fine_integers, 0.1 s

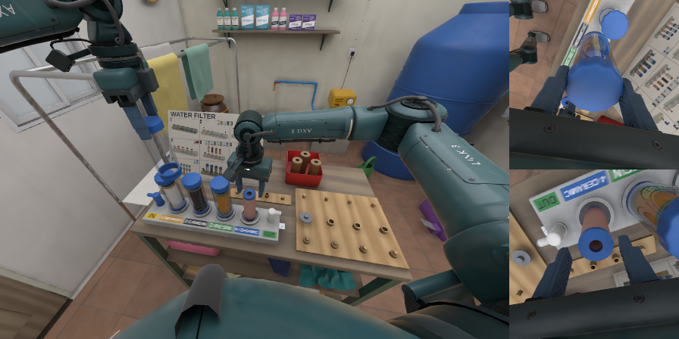R 444 -81 172, -1 1 -100, 49 87 0, 56. L 506 135 378, 0 0 -100, 99 -11 0, 57. Base. Head -13 42. Camera 111 -18 563, 72 -17 -67, -22 -98 0
44438,-8104,17220,-7947,-30301,-118,5562,50632,13475,37780,23424,20930,-59,5721,0,0,0,-2238,7328

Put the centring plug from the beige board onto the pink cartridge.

44003,-9908,19435,-7940,-30292,-113,5562,50624,13465,37804,23424,20929,-57,4749,-2,3,0,-2240,7328
